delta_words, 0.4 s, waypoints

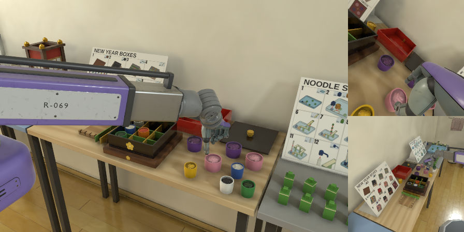R 120 531 830, 0 100 0, 42 0 91, 28, tips 15 15 122, 15 80 123, 7 36 86, -8 31 78, -18 32 70. Base. Camera 619, 0 45 89, 100 0 0

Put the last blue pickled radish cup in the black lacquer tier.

R right 86 down 18 near 51 cw 10 open 1t500500500i500501500m500500500r500500499l500500500 B500500500
